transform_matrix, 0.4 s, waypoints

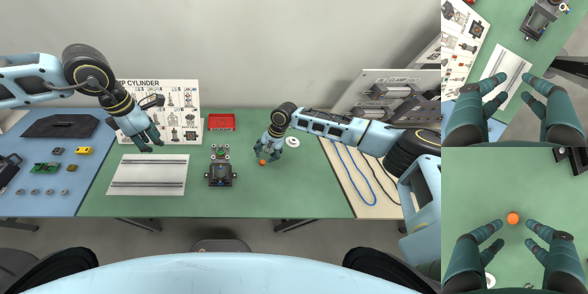R 488 -199 56, -7 5 -100, 49 87 1, 35, tips 19 -26 131, 19 26 131, -19 26 131, -19 -26 131. L 402 201 265, 7 -12 -99, -87 -49 0, 23, tips 18 19 131, 19 -20 131, -19 -19 131, -19 19 131. Base. Head 0 54. Camera 127 0 620, 58 0 -81, 0 -100 0
right matrix: -0.866 0.495 -0.074 0.488 0.493 0.869 0.050 -0.199 0.089 0.007 -0.996 0.056; gripper: 0.035; thumb: 0.019 -0.026 0.131; index: 0.019 0.026 0.131; middle: -0.019 0.026 0.131; ring: -0.019 -0.026 0.131
left matrix: 0.481 -0.874 0.067 0.402 -0.865 -0.486 -0.124 0.201 0.141 0.002 -0.990 0.265; gripper: 0.023; thumb: 0.018 0.019 0.131; index: 0.019 -0.020 0.131; middle: -0.019 -0.019 0.131; ring: -0.019 0.019 0.131
base: 0.000 0.000 0.000
head: 0.000 0.948

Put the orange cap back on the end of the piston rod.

right matrix: -0.866 0.495 -0.073 0.488 0.492 0.869 0.050 -0.201 0.088 0.007 -0.996 0.020
left matrix: 0.481 -0.874 0.067 0.402 -0.865 -0.486 -0.125 0.201 0.142 0.002 -0.990 0.265
